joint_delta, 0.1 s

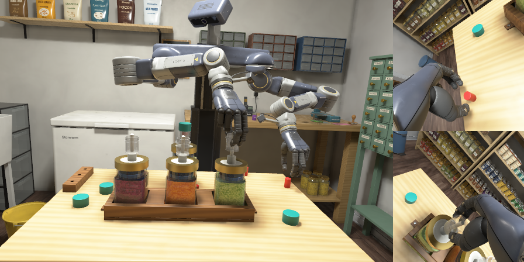R joints 16 92 -83 81 61 -73 53, 581 11 1029, 2 0 -100, 97 26 2, 26, tips 16 25 124, 24 67 125, 4 66 125, -11 43 56, -22 42 51. L joints 79 76 -112 128 30 -70 77, 396 259 884, -1 -2 -100, -97 -24 1, 40, tips 15 -19 124, 23 -74 126, 6 -75 125, -10 -40 66, -21 -39 59. Torso joints 571. Base. Camera 1277 -132 1187, -98 6 -19, 5 100 5

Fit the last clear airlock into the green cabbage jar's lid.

R501487492502489507504485t505541481i497478492m501480491r500500500l501499501 L498500501498501500499501t500500500i500500500m500500500r500500500l500500500 B500500500
